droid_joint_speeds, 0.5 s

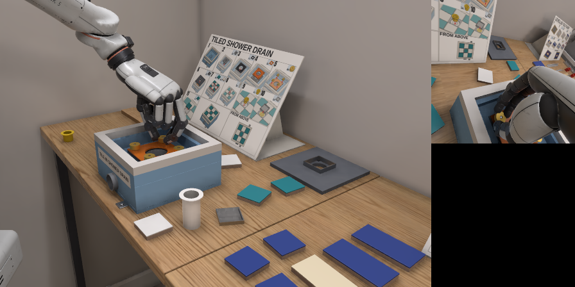R joints 30 10 111 -62 68 84, 453 -367 96, 1 0 -100, -30 -95 0, 12, tips 19 51 175, 33 83 177, 9 86 177, -14 57 90, -30 56 81. Torso joints 458. Base. Camera -486 -464 492, 91 -4 -41, -4 -100 1

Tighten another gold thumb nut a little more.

[-0.02, 0.07, -0.08, -0.02, 0.16, 0.08, 1.00, 0.004, 0.004, -0.002, 0.000, -0.001, 0.000, 0.000, -0.002, 0.000, 0.000, 0.002, -0.010, -0.001, 0.002, -0.008, 0.000, 0.000, 0.000, 0.000]
